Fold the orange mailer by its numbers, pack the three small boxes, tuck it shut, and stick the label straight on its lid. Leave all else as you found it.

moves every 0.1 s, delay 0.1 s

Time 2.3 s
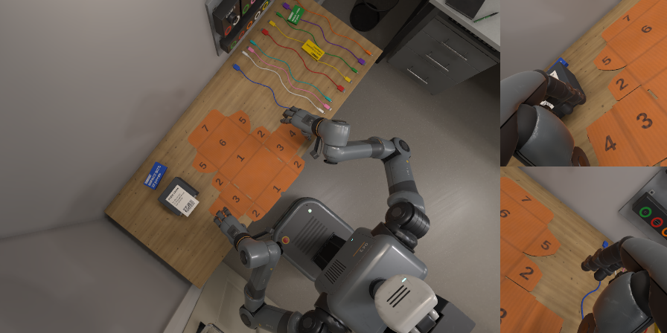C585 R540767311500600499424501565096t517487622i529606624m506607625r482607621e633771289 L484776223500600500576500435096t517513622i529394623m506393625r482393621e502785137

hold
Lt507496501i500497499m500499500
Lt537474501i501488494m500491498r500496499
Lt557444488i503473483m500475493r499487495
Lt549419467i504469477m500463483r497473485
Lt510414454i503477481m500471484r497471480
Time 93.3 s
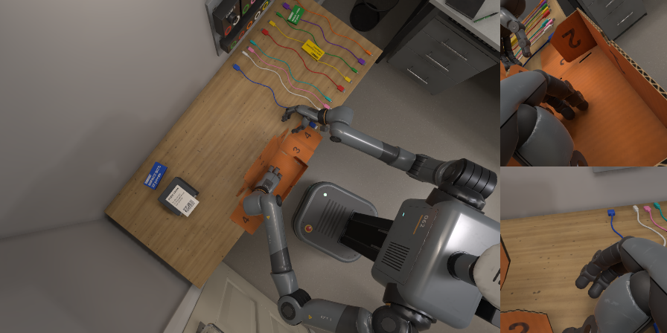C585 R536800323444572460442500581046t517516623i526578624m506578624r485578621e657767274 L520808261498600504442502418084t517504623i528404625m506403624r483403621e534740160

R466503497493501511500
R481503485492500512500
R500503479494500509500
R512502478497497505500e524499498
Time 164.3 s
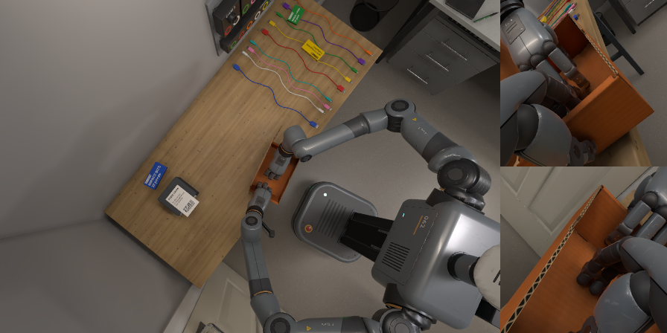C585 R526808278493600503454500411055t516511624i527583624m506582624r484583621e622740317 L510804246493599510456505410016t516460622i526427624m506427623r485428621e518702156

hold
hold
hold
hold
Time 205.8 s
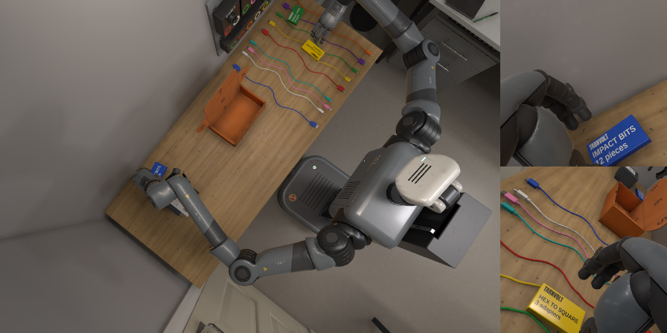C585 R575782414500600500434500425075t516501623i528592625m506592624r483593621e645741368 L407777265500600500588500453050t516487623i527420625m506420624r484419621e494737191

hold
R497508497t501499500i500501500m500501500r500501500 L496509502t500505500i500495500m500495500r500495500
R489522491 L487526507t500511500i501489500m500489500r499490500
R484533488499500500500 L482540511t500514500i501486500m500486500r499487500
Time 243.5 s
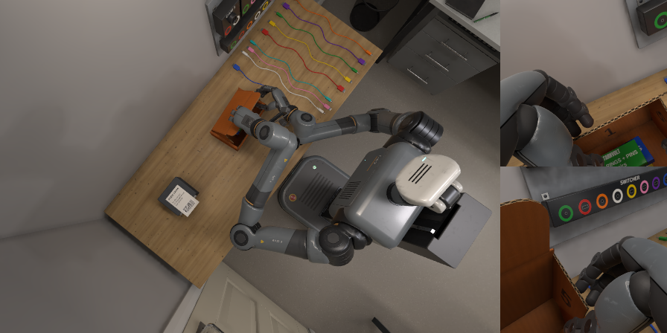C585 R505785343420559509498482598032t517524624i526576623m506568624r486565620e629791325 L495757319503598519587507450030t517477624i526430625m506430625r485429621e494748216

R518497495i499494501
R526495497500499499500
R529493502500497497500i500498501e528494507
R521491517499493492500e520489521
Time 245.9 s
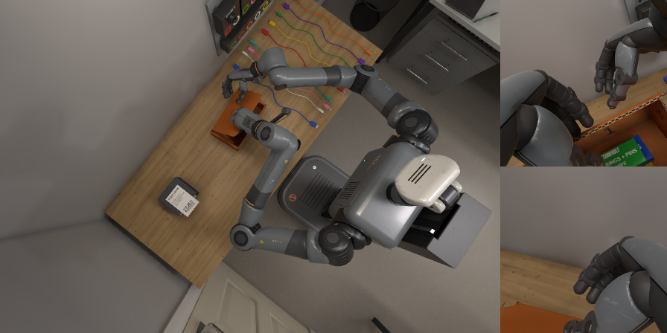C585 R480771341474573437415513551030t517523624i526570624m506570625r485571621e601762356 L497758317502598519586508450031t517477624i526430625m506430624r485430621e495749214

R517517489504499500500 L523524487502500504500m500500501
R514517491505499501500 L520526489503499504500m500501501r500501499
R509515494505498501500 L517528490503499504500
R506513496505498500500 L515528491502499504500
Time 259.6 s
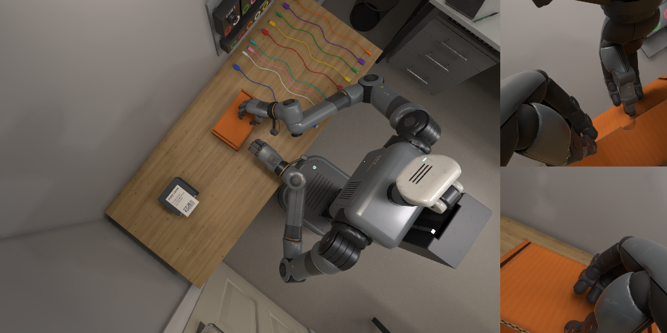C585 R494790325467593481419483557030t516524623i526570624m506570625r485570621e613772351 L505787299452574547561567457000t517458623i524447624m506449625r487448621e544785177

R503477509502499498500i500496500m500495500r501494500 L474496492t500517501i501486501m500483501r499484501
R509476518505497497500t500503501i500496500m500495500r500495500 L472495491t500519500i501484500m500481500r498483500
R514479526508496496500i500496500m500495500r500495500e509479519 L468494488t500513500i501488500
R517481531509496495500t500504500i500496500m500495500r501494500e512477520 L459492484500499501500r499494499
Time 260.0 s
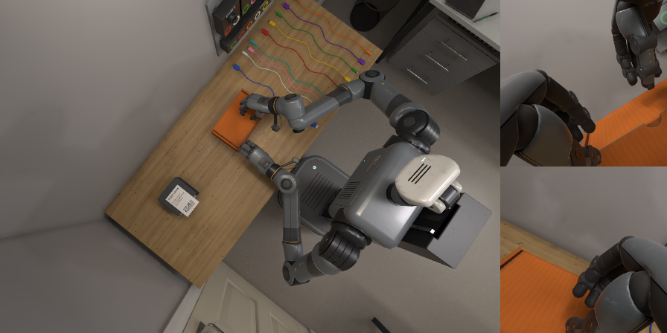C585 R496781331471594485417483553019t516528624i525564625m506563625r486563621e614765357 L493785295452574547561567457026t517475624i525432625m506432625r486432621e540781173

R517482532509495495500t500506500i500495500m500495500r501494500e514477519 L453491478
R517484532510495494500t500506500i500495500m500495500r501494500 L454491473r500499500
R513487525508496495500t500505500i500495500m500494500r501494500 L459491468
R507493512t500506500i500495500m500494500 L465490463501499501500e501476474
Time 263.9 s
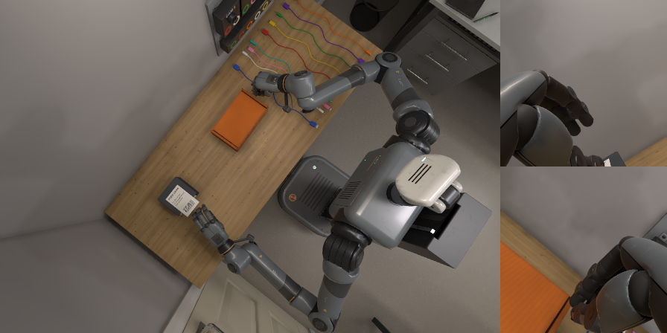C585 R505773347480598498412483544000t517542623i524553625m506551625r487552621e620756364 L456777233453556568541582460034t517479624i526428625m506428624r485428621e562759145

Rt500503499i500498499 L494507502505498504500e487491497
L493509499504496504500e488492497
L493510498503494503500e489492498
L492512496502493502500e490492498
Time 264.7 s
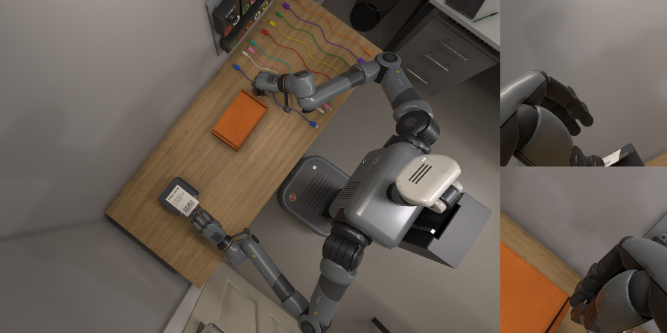C585 R505773347480598498412483544000t516542623i524553624m506551625r487552621e620756364 L450786231438545564538589474034t517479624i526428625m506428624r485428621e551751143

L497512495498494499500e495495499
L497510495498495499500e496496499
L498507496498496499500e497497499
hold
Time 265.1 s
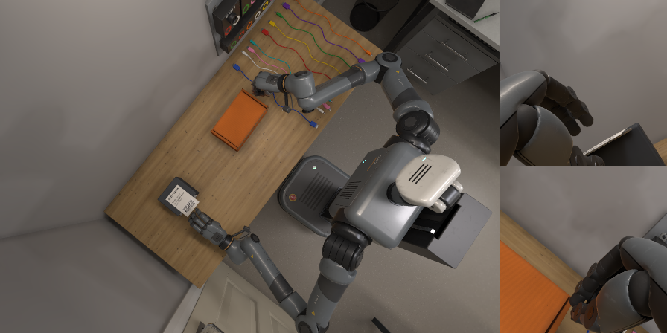C585 R505773347480598498412483544000t516542623i524553624m506551625r487552621e620756364 L448791228433547557541588475034t517479624i526428625m506428624r485428621e549750142

hold
L500500500
Rt500503499
L499501501t500496500i500504500m500503500r500503500
L494502505i500502500m500501500r500505500
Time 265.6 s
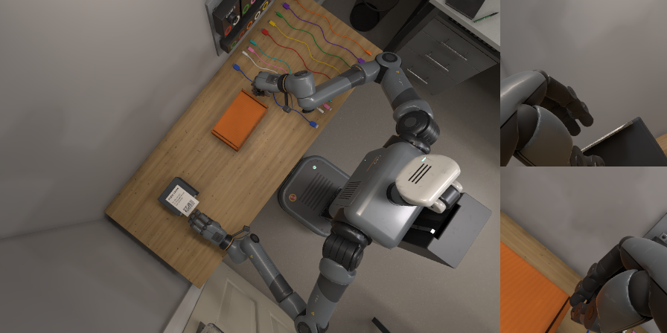C585 R505773347480598498412483544000t516542623i524553624m506551625r487552621e620756364 L448792228433548556542587475034t517479624i526428625m506428624r485428621e549750142

Rt501503499 L488503509501500501500t501485497i499508498m500504499
L486503510t500499500i500501500m500501500
L488503509t501492498i500505499m500503499
L491501508500499501500t500505501i500499501m500501501
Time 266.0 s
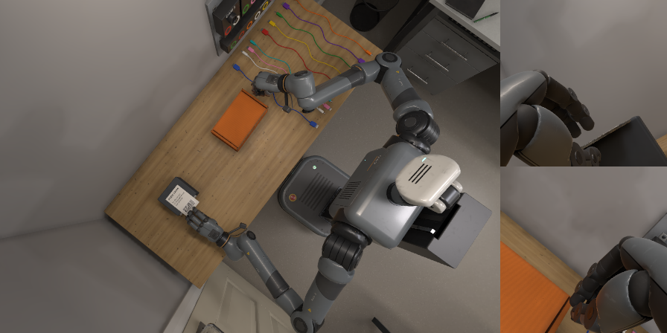C585 R505773347480598498412483544000t517542623i524553624m506551625r487552621e620756364 L443793232433547557541588476021t517470623i525433624m506431624r486433621e545754146

L493500506t500497500i500502500m500501500
L496500503500500500500t499505502i500498501
L499500501t500503501
hold
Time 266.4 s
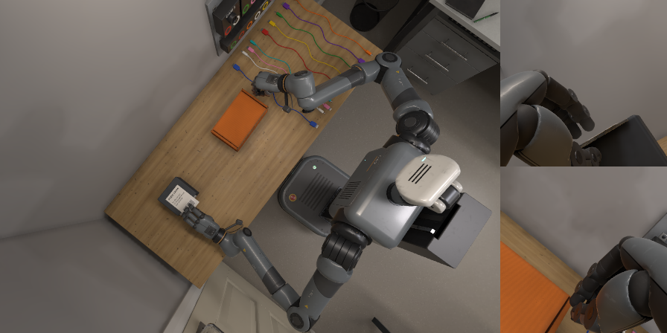C585 R505773347480598498412483544000t517542623i524553624m506551625r487552621e620756364 L440794234432547556541588476021t517471624i525434625m506433624r486433621e543756147

Lm500500501
Lt500501500
Lt500499500i500502500
Lt500494500i499506500m500506500r500505500
hold
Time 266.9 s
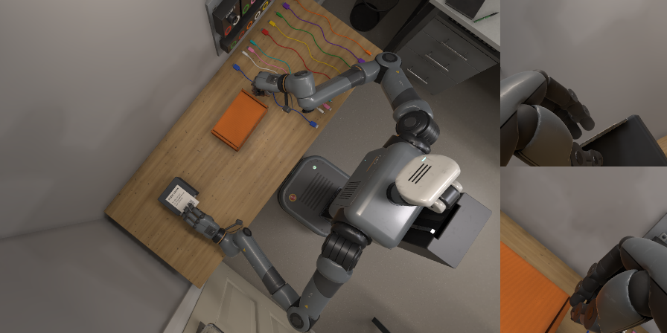C585 R505773347480598498412483544000t517542623i524553624m506551625r487552621e620756364 L440794234432547556541588476020t517472624i525435625m506434625r486434621e543756147

Lt500495500i499507500m500506500r500505500
Lt500495500i499507500m500506500r500505500
Lt500495500i499507500m500506500r500505500
Lt500495499i499507499m500506499r500505500
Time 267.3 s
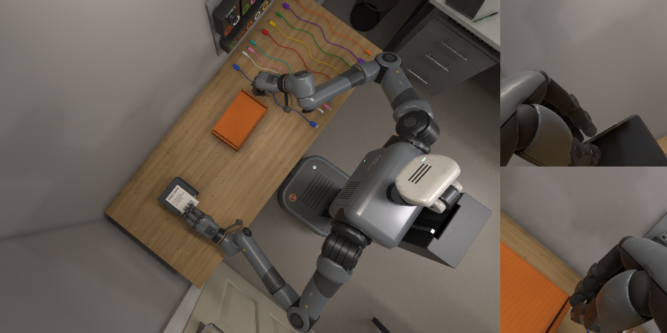C585 R505773347480598498412483544000t517542623i524553624m506551625r487552621e620756364 L440793234432547556541588476006t517465624i524443626m506442625r486441621e543756147

Lt500495500i500502499m500501499r500505500
Lt500495500r500505500
Lr500505500
Lt500495498i500505498m500503499r500502499
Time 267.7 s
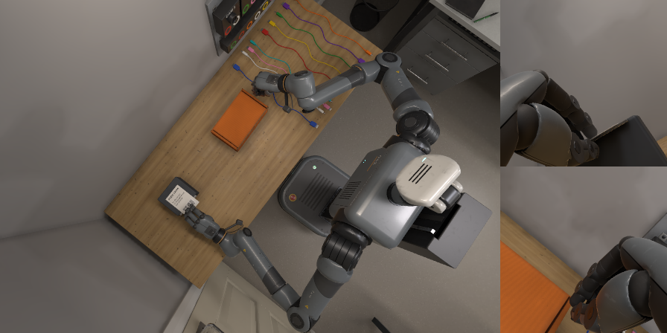C585 R505772347480598498412483544000t517542623i524553624m506551625r487552621e620756364 L440793234432547556541588476003t517462625i524444625m506442625r487444622e543756147

Lt501488495i499509497m500505498r500504498
L499501500t502482492i499513496m500506498r500505498
Lt502481492i499512496m500506498r500504498
L501496499
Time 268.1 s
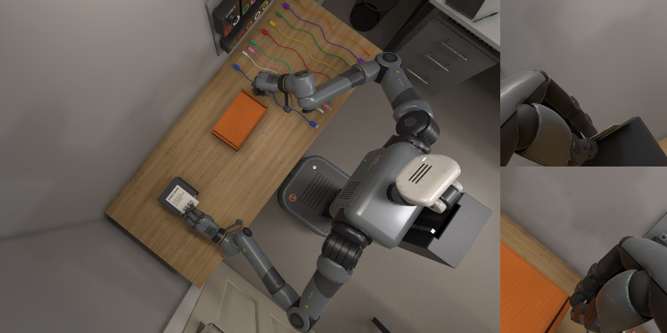C585 R505773347480598498412483544000t517542623i524553624m506551625r487552621e620756364 L440793234432546557540588476000t517460623i524446625m506444624r487445621e543756147

L502486498e503490494
L506476495i499511495
L511467491i499511495m500505498r500502499
L517462489t503485494i499511495
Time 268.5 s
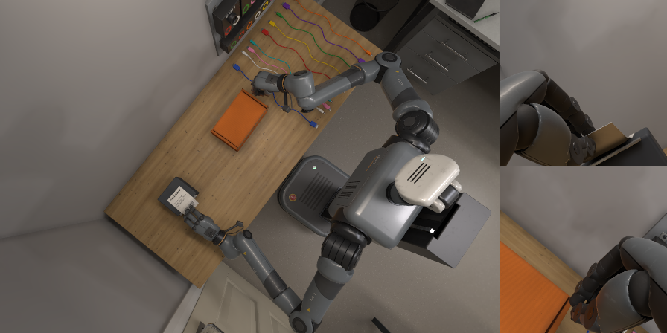C585 R505773347480598498412483544000t517542623i524553624m506551625r487552621e620756364 L442784232432547556541588476000t516458622i524447624m506445624r487448620e547751143

L521459489500502500500
L521466500500507500500
L519477517500513500500e497478494
L515487529500517500500e480478499
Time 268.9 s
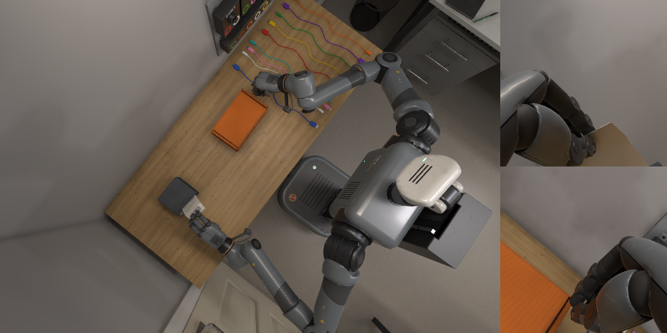C585 R505773347480598498412483544000t517542623i524553624m506551625r487552621e620756364 L452769232438547563538588472000t516458622i524447624m506445624r487448619e552740138

L512494535501518500500e468477504
L510496537501518500500
L510497536500518500500
L511497536500519500500
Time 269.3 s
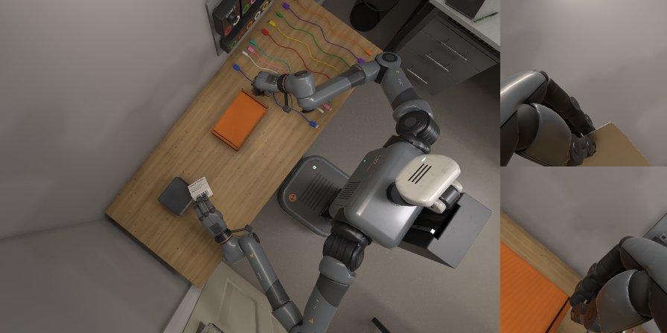C585 R505773347480598498412483544000t517542623i524553624m506551625r487552621e620756364 L457767249458547577530588463000t516458622i524447624m506445624r487448619e537731141

L510498536500518500500m500506497
L509498535500518500500
L509497535500518500500
L510497535500518500500
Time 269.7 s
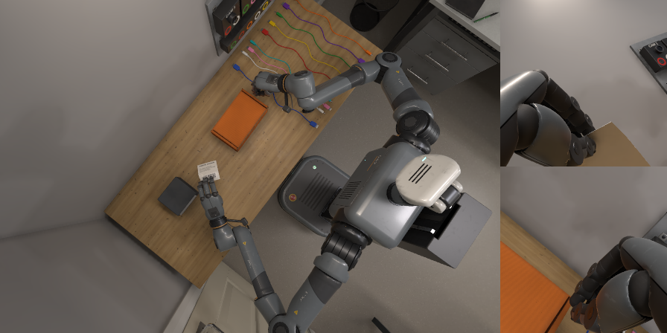C585 R505773347480598498412483544000t517542623i524553624m506551625r487552621e620756364 L462766265480547586518588456000t516458622i524447624m506445624r487448619e523727150

L510497536500518500500
L510497536500518500500
L510497537500518500500
L510497538500518499500
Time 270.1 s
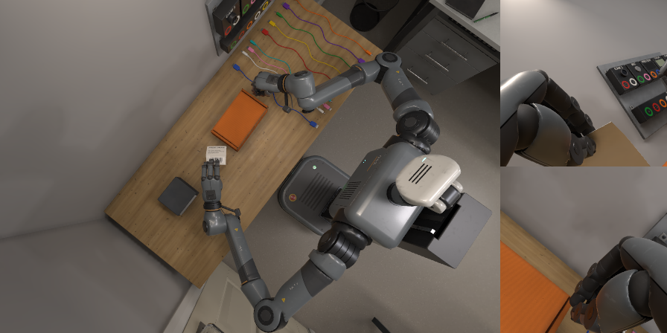C585 R505773347480598498412483544000t517542623i524553624m506551625r487552621e620756364 L468765280504547588505588453000t516458622i524447624m506445624r487448619e512734160

L510497539500518499500
L510497538500518500500t504486495
L511497538501518500500
L511497538500518500500
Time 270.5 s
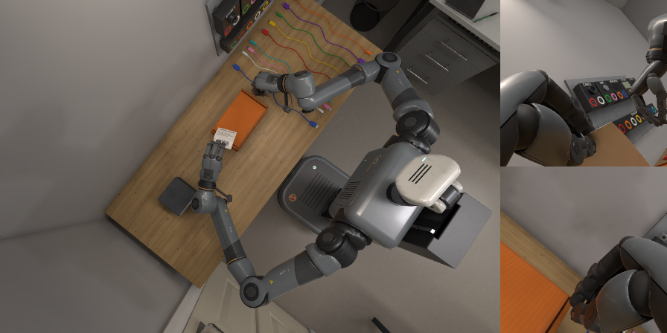C585 R505773347480598498412483544000t517542623i524553624m506551625r487552621e620756364 L472764295526547585494588453000t517458622i524447624m506445624r487448619e503739172

L510497539500518500500
L511499539500517500500
L513503539500516500500
L514510535500512500500
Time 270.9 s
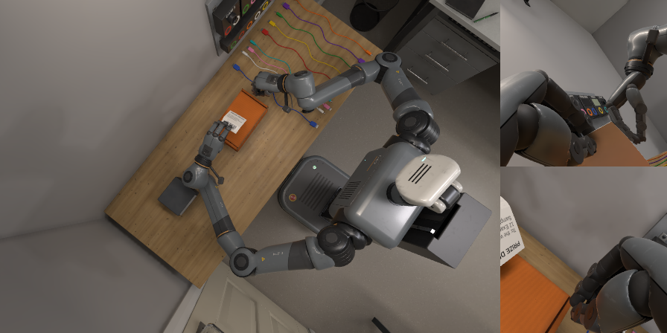C585 R505773347480598498412483544000t517542623i524553624m506551625r487552621e620756364 L478764312548547575482588457000t517458623i524447624m506445624r487448619e495743194

L516518529500506500500
L512517518
L505508507
hold
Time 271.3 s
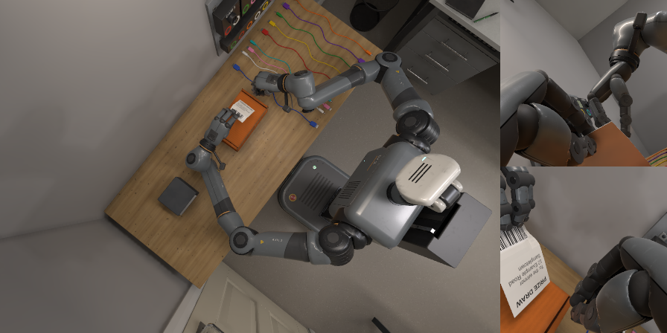C585 R505773347480598498412483544000t517542623i524553624m506551625r487552621e620756364 L484770323554547570478588458000t517458623i524447624m506445624r487448619e494748210

L500500499
hold
R494502492 L500505500500501500500
R486504480 L500513499500502500500
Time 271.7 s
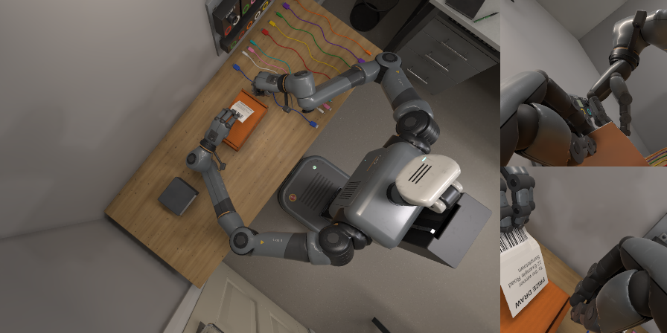C585 R504773346480598498412483544000t517542623i524553624m506551625r487552621e619756364 L484771322554547570478588458000t517458623i524447624m506445624r487448619e494748210

R480505473 L499516497i499512495m500507496
R480507473 L496515494
R483509476 L495514493
R486513480 L495514492
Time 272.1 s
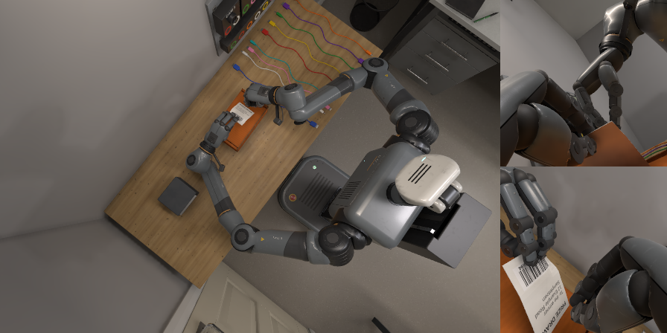C585 R496776335481598498412483544000t517542623i524553624m506551625r487552621e608759360 L482778320555546570478588459000t517458623i524447625m506445624r487448619e495751212

R489516485 L495514492499501501500
R492518488 L495515493497501502500
R494519491 L496514495495500503500
R495518493 L498513496494500505500
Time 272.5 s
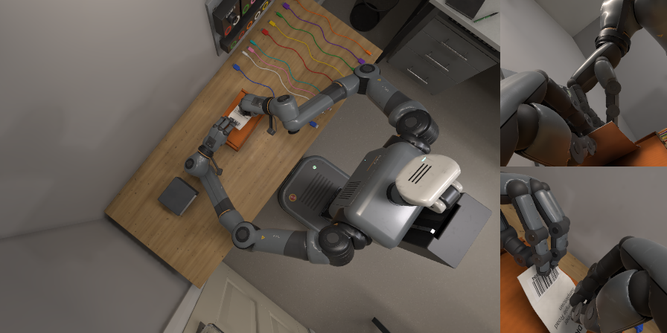C585 R492784329480598498412483544000t517542623i524553624m506551625r487552621e604763356 L480784317554550567475586456000t517458623i524447625m506445624r487448619e496752212

R496514494 L498511497494501505500
R498510497e500502499 L498508499495501504500
R500509499e502501500 L499505499497500502500
R500509500e502502499
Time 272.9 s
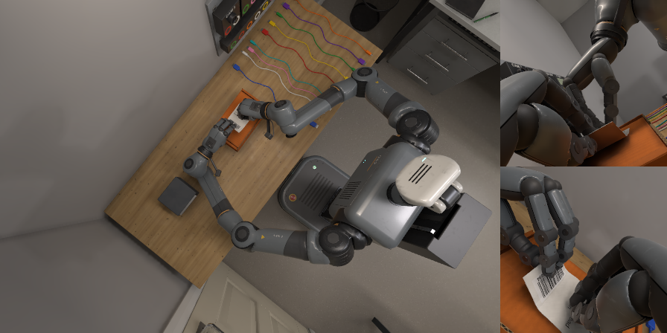C585 R491789327480598498412483544000t517542623i524553624m506551625r487552621e604764355 L480788316552558563470581450000t517458623i524447625m506445624r487447620e495750213

R499508500e502502499
R500508500
R500509500t501510497i499494498m500498499 L500501500499500500500
Rt503522491i499487495m500494497
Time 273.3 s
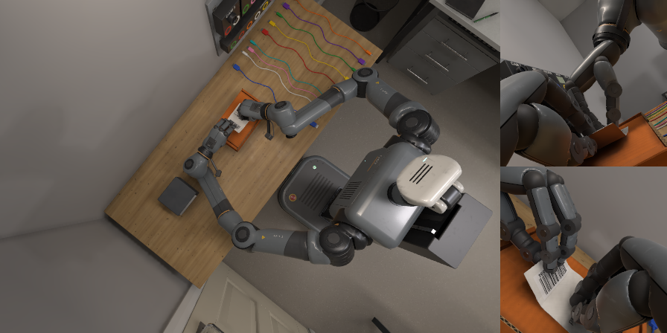C585 R491791327479598498412482544000t516542623i524553624m506551624r487552621e604765354 L480788316551558563470581450000t517459623i524447624m506445624r487447620e495750213

Rt505532483i498480491m500490495 Lt503486494m500505497
L499501501500500500500
Lt503486495i499511496m500505498
Lt501493498i500505498m500502499r500501500
L499499501t500500501i500499500m500500501r500499500
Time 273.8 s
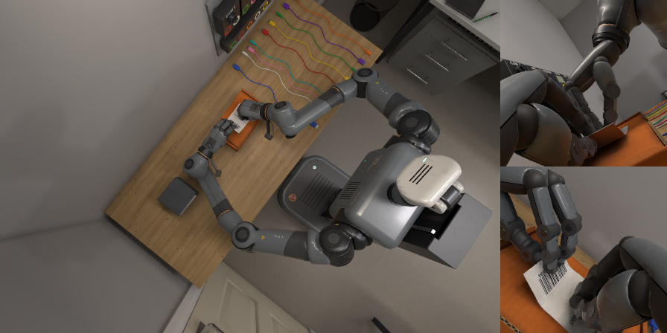C585 R491791327479598499412482544000t516546622i524552625m506550623r487552621e604765354 L480788316551559563469581450000t517459623i524447625m506445623r487447620e495750213

Rm500491496 L499498501t500501500m500499500
L499498501t500502500i500498500m500498500r500498500
L499498500t500502499m500498499r500497500
L499498500t500503500i500496500m500496500r500496500
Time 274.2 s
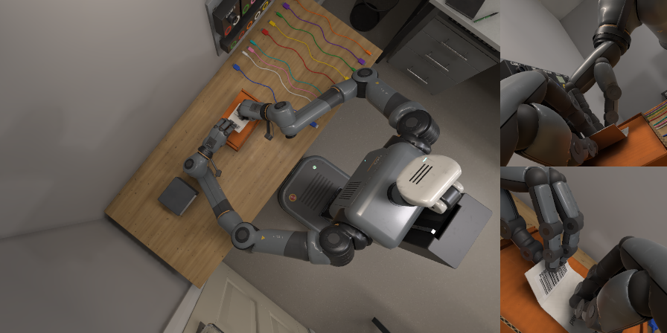C585 R491791327479598499412482544000t516546622i524552625m506550623r487552621e604765354 L480788316551559563470581449000t517461623i524446625m506444624r487445620e495750212

L497499497499500500500t500508500i501491500m500493500r499493500
L494499493498500501500t500509500m500495501r499494501
L491499490496500503500t501507500m500497501
L489498487494500505500t501504499r500498501
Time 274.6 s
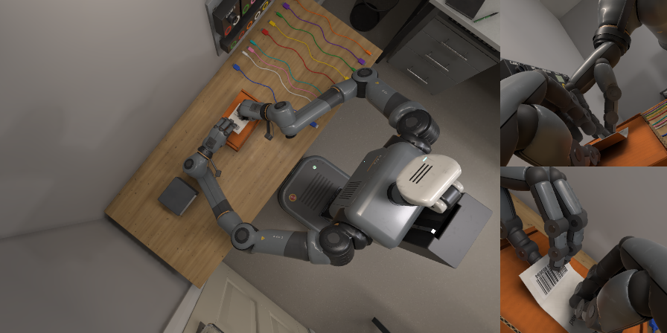C585 R491791327479598499412482543000t516546622i524552625m506550623r487552621e604765354 L479788315551560562469580448015t516469624i525438625m506438624r486438620e495749211

L488496485491500507500r500499500
L487495485488499509500e492473485
Rt506528485m500489496r500497500 L488495487490499507500
Rt505523488i499484492m500490496r500495500
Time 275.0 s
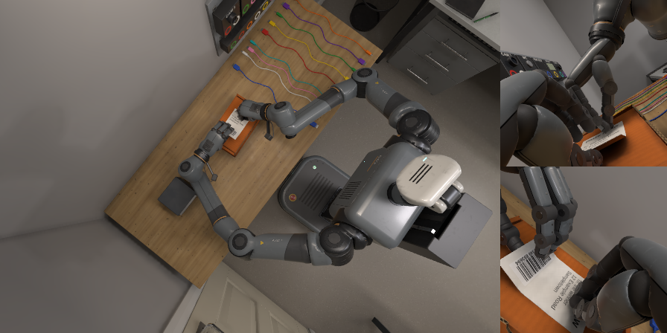C585 R491791327479598499412482543000t516546622i524552625m506550623r487552621e604765354 L475787309543573552461568437019t518472623i525436625m506437625r486437621e492740206

Rm500493496r500500499 Lt499500501
Rt505524488m500493496 Lt499499501
Rt505525487i499483492 Lt499498501
Rt505526486m500492496
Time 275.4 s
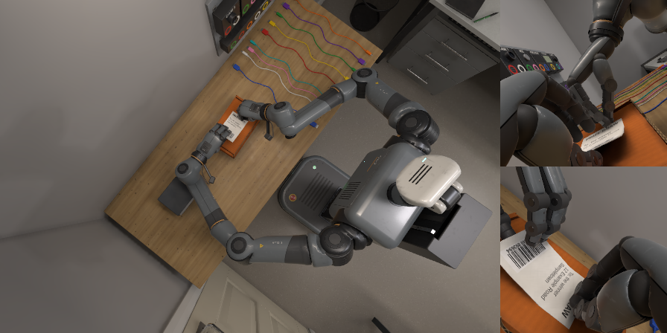C585 R490791327479598499412482543000t516546622i524552624m506550623r487551620e604765354 L474786308542575551460566436020t517473624i525436625m506437625r486437621e492739205

Rt505527485i499482491 Lt500498500
Rt506528485i498481491 L500501502t500498500
Rt505525487i499483492m500492497
Rt503517492i499488495m500495499
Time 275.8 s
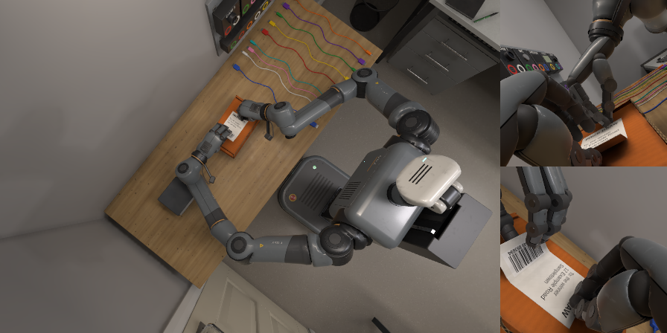C585 R490791327479598499412482543000t516546622i524552625m506550623r487551620e604765354 L474786308542575551460566436018t517471624i525436625m506437625r486437621e492739206

R501507501t502509496i499492497m500498500 Lt500499499
Rt501501499i500497499m500500501
Rt500498500i500499500m500502502 L499501501499500500500t500503500i500498500m500497500r500497500
Rt500498500i500499500 L498500498497500501500t500504500
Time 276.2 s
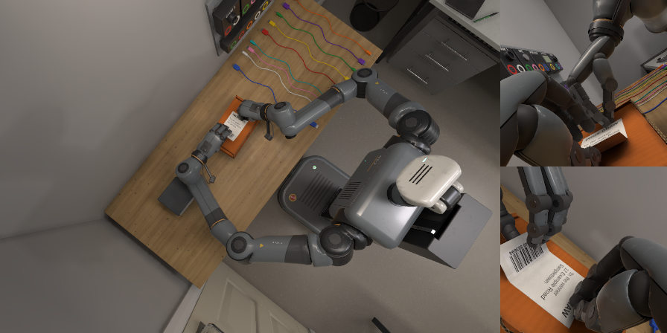C585 R491791327479598499412482543000t516545622i524553625m506550624r487551620e604765354 L474786308542575551460566436016t517469623i525436625m506437625r486437621e492739206

Rt500499499 L496499496496500503500t500504500i500498500
Rt500499499i500499499 L495498495495500503500
L496498495495500503500t500501500
L495498494495500504500
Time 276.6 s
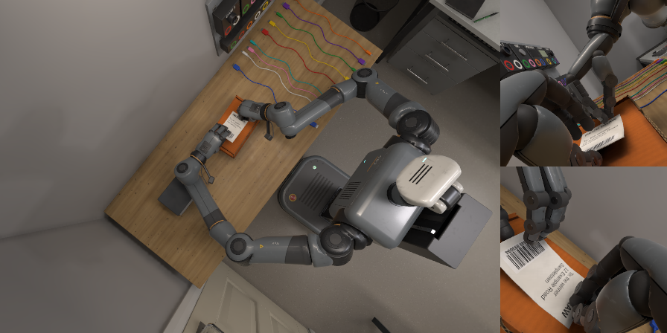C585 R491791327479598499412482544000t516542622i524553625m506550624r487551620e604765354 L473786306540579547458561433023t517473623i525434625m506434625r486434621e491737205

L494497494495500503500t500499500
L497498496497500502500
Ri500499500 L499500499
hold
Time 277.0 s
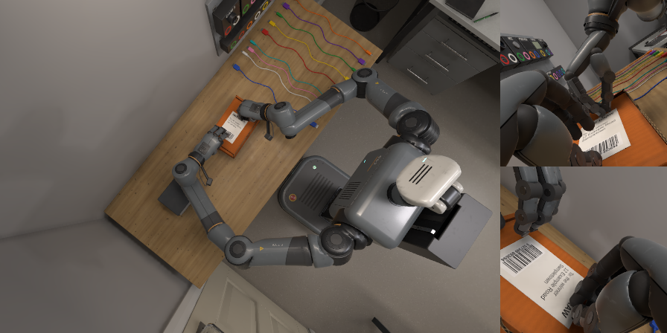C585 R491791327479598499412482543000t516541621i524553625m506550624r487551620e604765354 L471785303536584541456554429022t517473623i525434625m506434625r486434621e490733203

hold
R500501501499499499500 L496494496499500500500
R499494500499497499500i500499500 L492486489498500501500
R496488495m500502501 L487481482498500501500
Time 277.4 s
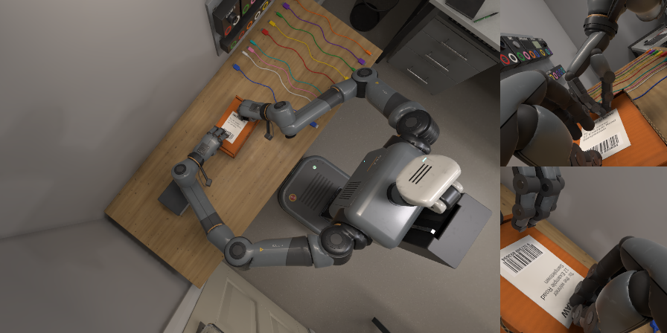C585 R490790327480598498411483542000t516541621i524553625m506551625r487551620e604764354 L469783301535584540455553428022t517472623i525434625m506434625r486434621e490731201

R492484488i500498500 L485480477498500501500
R486487478t500502500 L484481475
R481492471i500498499 L484484476
R479497469m500499500e471497484 L485489478
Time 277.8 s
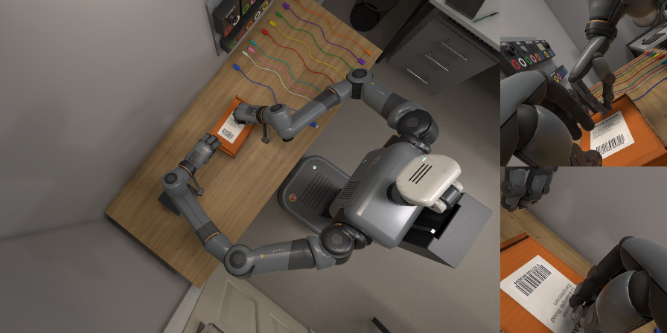C585 R485785318480598497411483541000t516541622i524552625m506552625r487551620e595763351 L463775291534586539455551427022t517472623i525434625m506434625r486434621e491726197

R479502470e474497484 L488492482
R484506476 L493496490
R489509482
R494510490 L501500500
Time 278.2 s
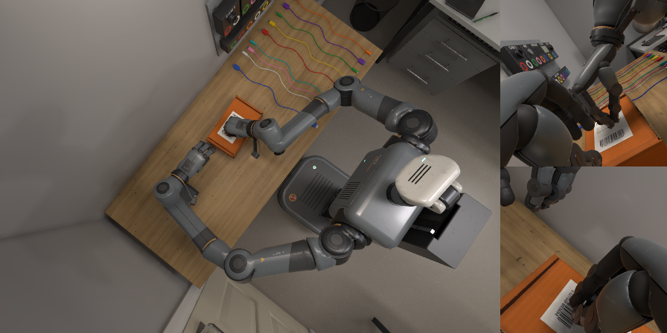C585 R477787308481598498411483541000t516542622i524552625m506552625r487551620e586763344 L459773286535585539455551427022t517472623i525434625m506434625r486434621e491725195

R498511496m500499499
R500511500
R500510500
R500507500m500499500
